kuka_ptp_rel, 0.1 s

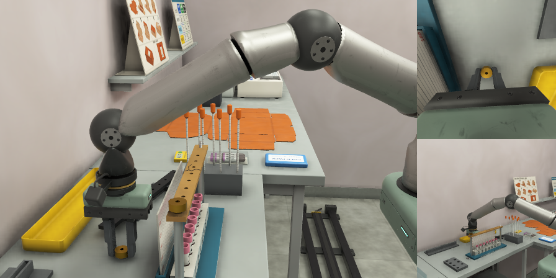R joints -27 59 -16 62 15 61 101, 675 225 18, 0 0 -100, 100 0 0, 25. Torso joints 533. Camera 451 895 442, 9 -95 -30, -100 -9 0

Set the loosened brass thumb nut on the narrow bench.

GRIP(40.2)
